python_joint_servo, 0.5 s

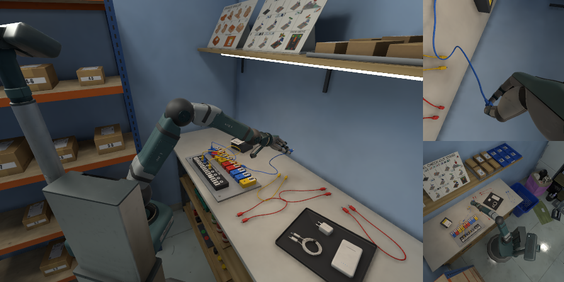R joints 48 29 95 -12 -66, 519 -553 232, 2 -85 -53, 100 -2 7, 0, tips 15 37 124, 16 59 125, 7 45 63. Torso joints 603. Base. Camera -438 -438 742, 86 25 -45, 26 -96 -3
arm.servo_j([0.844, 0.508, 1.657, -0.207, -1.155])
arm.gripper.move(0.000)
arm.move_thumb(0.015, 0.037, 0.124)
arm.move_index(0.016, 0.059, 0.125)
arm.move_middle(0.007, 0.045, 0.063)
torso.move(0.603)
base.move(0.000, 0.000, 0.000)

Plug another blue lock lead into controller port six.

arm.servo_j([0.799, 0.572, 1.367, -0.157, -1.155])
arm.move_thumb(0.018, 0.051, 0.119)
arm.move_index(0.018, 0.045, 0.120)
